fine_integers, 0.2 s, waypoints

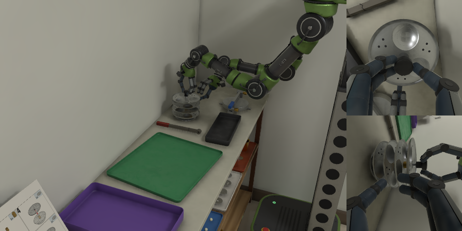R 632 -3 116, 37 89 -26, 10 24 97, 20, tips 0 -40 146, 12 -3 139, -12 -3 139. L 676 97 152, 2 3 -100, 93 -37 1, 25, tips 0 22 145, 12 -21 146, -12 -20 146. Base. Camera -5 1887 964, 35 -82 -45, -92 -40 2
63200,-337,11554,4529,22774,17455,2024,0,-4021,14609,1152,-289,13935,-1152,-285,13944,67572,9704,15208,-25945,-17517,-473,2485,0,2172,14525,1152,-2087,14640,-1152,-1959,14623,0,0,0

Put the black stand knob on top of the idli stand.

63189,-350,11560,4532,22775,17457,2018,0,-4106,14584,1152,-313,13935,-1152,-275,13941,67583,9692,14559,-26727,-16314,-470,1020,0,1001,14140,1152,-1092,14316,-1152,-1102,14379,1,-4,-2
